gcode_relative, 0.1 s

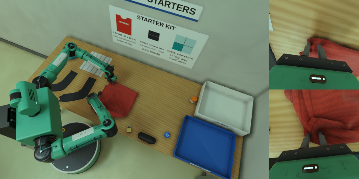R 395 122 839, 0 2 -100, 78 -63 -1, 32. L 593 340 840, 1 -1 -100, 77 -64 1, 27. Base. Camera 508 -555 2303, 17 45 -88, 95 -30 3

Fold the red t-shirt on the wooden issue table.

T1 G91 G1 X0.9 Y-0.3 Z0.0 A-0.1 B-0.2 C0.0 S28.0
T2 G91 G1 X1.0 Y-0.8 Z0.5 A0.0 B0.0 C0.0 S24.6
